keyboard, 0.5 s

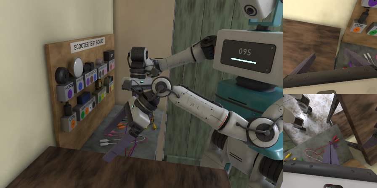R -8 379 795, -1 98 -20, -73 -14 -67, 1. L -98 380 598, -65 76 -4, -17 -10 98, 128. Base. Camera 1320, 1 33 95, 100 -3 0

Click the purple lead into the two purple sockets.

R> d3 r65 w1 e1 j1 x1
